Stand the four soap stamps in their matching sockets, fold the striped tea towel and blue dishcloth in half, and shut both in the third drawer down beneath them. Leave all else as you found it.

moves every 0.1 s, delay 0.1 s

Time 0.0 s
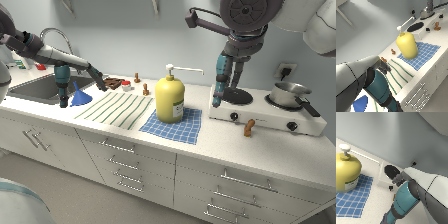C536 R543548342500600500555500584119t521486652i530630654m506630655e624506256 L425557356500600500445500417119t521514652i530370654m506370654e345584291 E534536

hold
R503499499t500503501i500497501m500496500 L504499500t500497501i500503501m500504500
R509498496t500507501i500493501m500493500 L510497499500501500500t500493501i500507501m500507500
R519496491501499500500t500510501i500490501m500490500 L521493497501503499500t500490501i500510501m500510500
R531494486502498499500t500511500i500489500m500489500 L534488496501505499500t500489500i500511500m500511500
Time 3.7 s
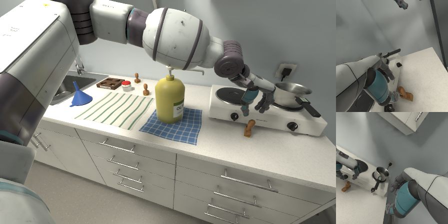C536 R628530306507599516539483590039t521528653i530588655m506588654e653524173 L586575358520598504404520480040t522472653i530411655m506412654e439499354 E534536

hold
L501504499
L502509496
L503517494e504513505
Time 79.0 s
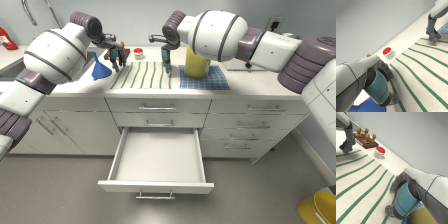C546 R497592427500600500487499599049t521523653i530593655m506593654e590540326 L430592428500600500482500402050t521477653i530407654m506407654e381575305 E500546

R500513498 L500513499
R500512499 L500512499
R500509500 L500509500
R500505500 L500505500
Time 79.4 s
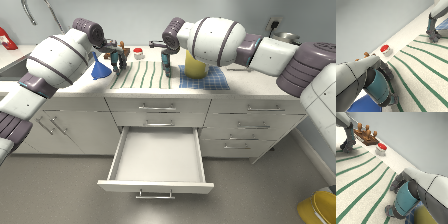C546 R497597426500600500487500599049t521523653i530593655m506593654e591543326 L430597428500600500482500402050t521477653i530407654m506407654e380577303 E500546

L500502500
hold
hold
L500503501
L500505501
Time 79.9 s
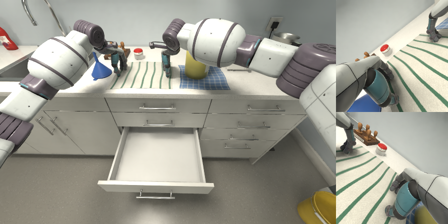C546 R497597426499600500487500599049t521523653i530593655m506593654e591543326 L430598428500600501482501402050t521477653i530407654m506407654e380578303 E500546

L500504500
Rt501499501
Ri500501500
hold
Rt500502500i500498500m500499500 Lt500499500i500501500m500501500
R500504500t500506500i500495500m500495500 L500504501t500495500i500505500m500505500
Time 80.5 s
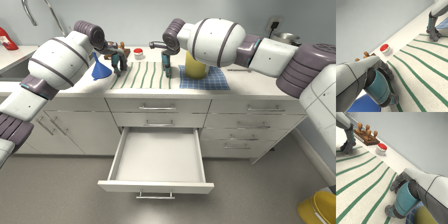C546 R497597426499600500487500599049t521523654i530594655m506593654e591543326 L430598428500600500482500402050t521477653i530407654m506407654e381578303 E500546

R500505500 L500505501
Ri500495500m500495500 Li500505500m500505500
R500504502t500505500i500495500m500495500 L500504501t500495500i500505500m500505500
Rt500505500i500495500m500495500 Lm500505500
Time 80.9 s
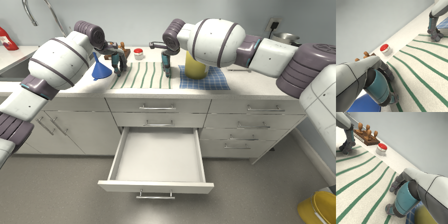C546 R497597426499600500487500599040t521527654i530588655m506588654e591543326 L430598428500600500482500402042t521474653i530412654m506412654e381578304 E500546

Rt500506499i500495500m500495500 Lt500495500i500505500m500505500
R500504501t500506499i500495500m500495500 Lt501495500i500505500m500505500
Rt500506500i500495500m500495500 Lt501494500i500505500m500505500
Ri500495500m500495500 Lt501494500i500505500m500505500
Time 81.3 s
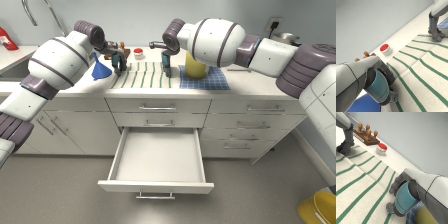C546 R497597426499600500487500599028t521533653i530582655m506581654e591543326 L430598428500600500482500402033t521471654i530418655m506418654e381578304 E500546

R500503501t500504500i500495500m500495500 L500504501t500494500i500505500m500505500
Rt501505500i500495500m500495500 Lt500494500i500505500m500505500
Rt501506500i500494500m500495500 Lt500494499i500505500m500505500
Ri500494500m500495500 Lt500493499i500505500m500505500
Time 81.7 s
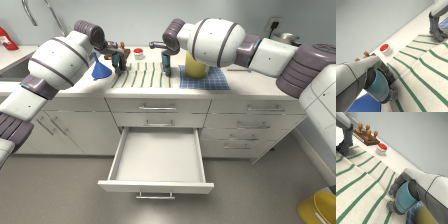C546 R497597426499600500487500599018t521537653i530576655m506575654e591543326 L430598428500600500482500402022t521466654i530424655m506424654e381578304 E500546

Rt500506500i500494500m500495500 Lt500493499i500505500m500505500
Rt500506500i500494500m500495500 Li500505500m500505500
Rt500506500i500494500m500495500 Lt500496500i500505500m500505500
Rt500506500i500493500m500495500 Lt500496500i500505500m500505500
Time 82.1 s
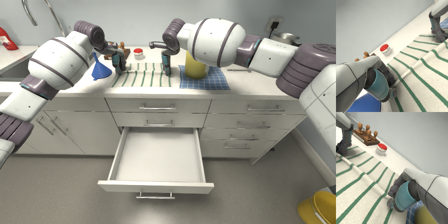C546 R497597426499600500487500599005t521543654i530569655m506569654e591543326 L430598428500600501482501402009t521460653i530430655m506430655e381578303 E500546

Rt500506499i500493499m500495500 Lt500496500i500506500m500505500
R500503501t500507500i500494499m500495500 L499503501t500495500i500506500m500505500
Rm500495500 Lt500495500i500506499m500505500
R500502501t501516495i499488496m500496498 L500502500t500494500i500506499m500504500
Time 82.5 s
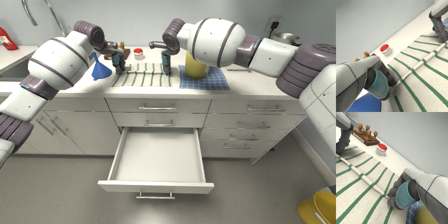C546 R497597426499600500487499599000t521546655i530564655m506564655e591543326 L430598428500600501482501402000t521456653i530435655m506436655e380578303 E500546

Rt504531487i498479491m501491495 Lt500494500
R501502501t505541480i498471486m501487492 Lt500493500
R500500500e499495501 L500501501t501490497i499508497m500504498
R499497500i494474487 L501498500t503475491i499517494m501508496
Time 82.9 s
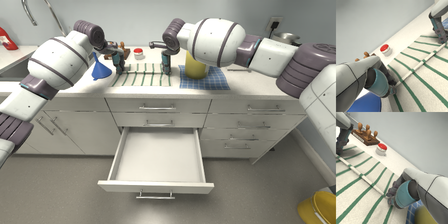C546 R497597426500600500487500599000t521549654i533563655m505561654e591543326 L430598428500600501482501402000t521454655i530437655m505438655e380578303 E500546

R497493500 L502494500t505462483i498525488m502512493
R498488500 L502488500t506459481i498527487m502512493
R499483500 L501484500i496526487
R501481500 L500481500
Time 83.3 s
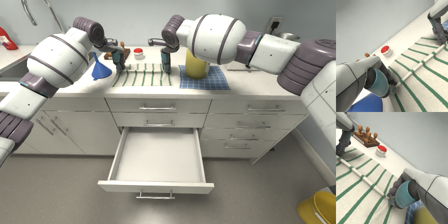C546 R497593426500600500487499599000t520550654i531563655m505560653e591541326 L431594428500600501482501402000t521454654i531438655m511439655e381577304 E500546

R500482500 L500482500
R500488500 L500488500
hold
hold
